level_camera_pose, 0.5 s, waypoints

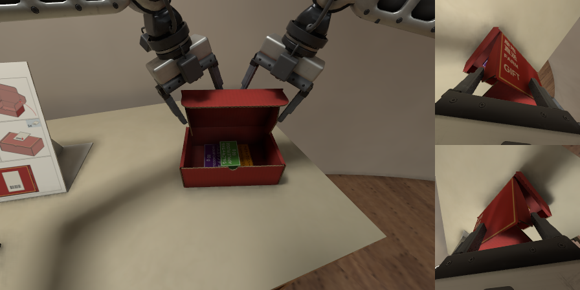R 102 190 353, -32 94 13, 81 34 -48, 96. L -36 190 349, 30 94 16, 78 -34 53, 97. Base. Head -10 42. Camera 377, 0 67 74, 100 0 0
R525547338468594513581534452096 L491548337530594516578466553097 B500500500 E500500

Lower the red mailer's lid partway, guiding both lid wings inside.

R526561330468589532581543461101 L491561329530589535579456544100
